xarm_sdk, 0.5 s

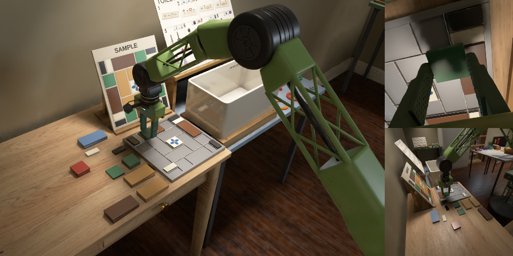R 987 -55 54, 0 1 -100, 100 -5 0, 45. Base. Camera 242 667 890, 48 -63 -61, -74 -66 10
arm.set_servo_cartesian([987.3, -54.5, 54.3, -179.7, -0.4, 87.4])
arm.set_gripper_position(370)
base.move(0.0, 0.0, 0.0)

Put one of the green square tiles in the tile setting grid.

arm.set_servo_cartesian([1011.2, -168.1, 40.2, -179.9, -0.1, 86.8])
arm.set_gripper_position(289)
base.move(0.1, -0.1, 0.0)
